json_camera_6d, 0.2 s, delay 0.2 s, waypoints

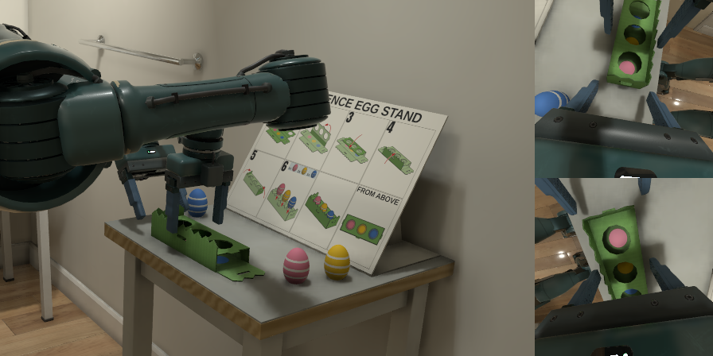R -125 75 1142, -11 95 29, 75 -11 65, 86. L -197 57 1223, 33 91 -24, -75 10 -65, 85. Base. Camera 421, 8 -96 -25
{"right": {"position": [-0.125, 0.075, 1.142], "rotation": [-0.649, -0.292, 0.703, 0.753, -0.111, 0.649], "gripper": 0.086}, "left": {"position": [-0.197, 0.057, 1.223], "rotation": [0.570, -0.398, -0.719, -0.751, 0.104, -0.653], "gripper": 0.085}, "base": [0.000, 0.000, 0.000]}

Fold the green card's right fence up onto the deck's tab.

{"right": {"position": [-0.091, 0.067, 1.101], "rotation": [-0.630, -0.403, 0.664, 0.752, -0.104, 0.651], "gripper": 0.046}, "left": {"position": [-0.195, 0.059, 1.221], "rotation": [0.569, -0.398, -0.720, -0.751, 0.106, -0.652], "gripper": 0.085}, "base": [0.000, 0.000, 0.000]}
